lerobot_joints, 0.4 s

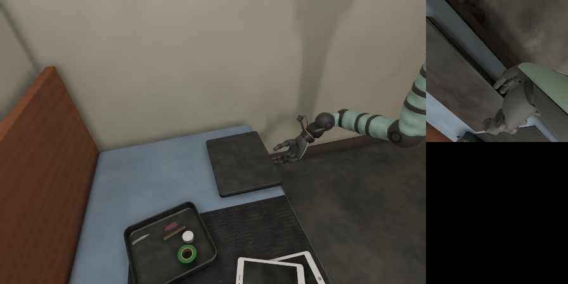R joints 42 -5 83 -72 -39 157, 400 -5 58, 72 69 -9, 0 -13 -99, 63, tips 15 8 125, 24 86 125, 5 86 125, -11 40 66, -27 38 60. Torso joints 15. Base. Camera 246 802 828, 38 -66 -65, -90 -42 -9
{"j1.pos": 42.5, "j2.pos": -5.3, "j3.pos": 83.2, "j4.pos": -71.6, "j5.pos": -38.8, "j6.pos": 157.1, "grip.pos": 65, "thumb_x.pos": 14.5, "thumb_y.pos": 8.2, "thumb_z.pos": 124.5, "index_x.pos": 24.1, "index_y.pos": 86.0, "index_z.pos": 125.1, "middle_x.pos": 5.0, "middle_y.pos": 85.5, "middle_z.pos": 125.2, "ring_x.pos": -11.3, "ring_y.pos": 39.9, "ring_z.pos": 66.3, "little_x.pos": -27.1, "little_y.pos": 37.9, "little_z.pos": 59.7, "t1.pos": 15.5, "forward.pos": 0.0, "left.pos": 0.0, "turn_left.pos": 0.0}

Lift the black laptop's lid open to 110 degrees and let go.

{"j1.pos": 43.6, "j2.pos": -0.3, "j3.pos": 77.9, "j4.pos": -78.9, "j5.pos": -39.7, "j6.pos": 163.5, "grip.pos": 63, "thumb_x.pos": 14.4, "thumb_y.pos": 8.3, "thumb_z.pos": 124.5, "index_x.pos": 23.3, "index_y.pos": 82.1, "index_z.pos": 125.2, "middle_x.pos": 5.0, "middle_y.pos": 85.1, "middle_z.pos": 125.4, "ring_x.pos": -11.2, "ring_y.pos": 39.9, "ring_z.pos": 66.2, "little_x.pos": -27.4, "little_y.pos": 37.8, "little_z.pos": 59.6, "t1.pos": 15.6, "forward.pos": 0.2, "left.pos": 0.1, "turn_left.pos": 0.0}
